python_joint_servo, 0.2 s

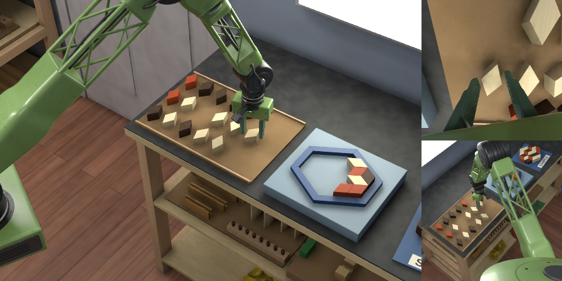R joints -2 50 104 1 25 -40, 860 23 34, 0 0 -100, -66 75 0, 45. Torso joints 708. Base. Camera 121 -1264 1485, 30 64 -70, 89 -46 -4
arm.servo_j([-0.028, 0.881, 1.820, 0.010, 0.440, -0.705])
arm.gripper.move(0.045)
torso.move(0.708)
base.move(0.000, 0.000, 0.000)

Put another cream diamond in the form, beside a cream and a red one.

arm.servo_j([-0.028, 0.887, 1.819, 0.010, 0.432, -0.705])
